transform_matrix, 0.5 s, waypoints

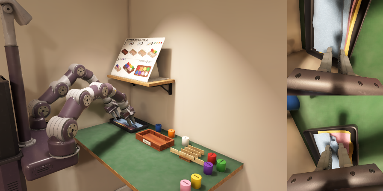R 628 65 52, 41 3 -91, -91 0 -41, 21. L 614 244 56, 44 0 -90, -90 0 -44, 20. Base. Camera -219 -1086 613, 62 75 -24, 77 -64 0
right matrix: 0.009 -0.912 0.410 0.628 -1.000 0.004 0.030 0.065 -0.029 -0.410 -0.912 0.052; gripper: 0.021
left matrix: -0.005 -0.899 0.438 0.614 -1.000 0.005 -0.002 0.244 -0.001 -0.438 -0.899 0.056; gripper: 0.020
base: 0.000 0.000 0.000

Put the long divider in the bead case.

right matrix: 0.005 -0.960 0.279 0.589 -1.000 0.000 0.016 0.046 -0.016 -0.279 -0.960 0.094; gripper: 0.024
left matrix: -0.027 -0.962 0.271 0.583 -1.000 0.024 -0.013 0.240 0.006 -0.271 -0.963 0.092; gripper: 0.027
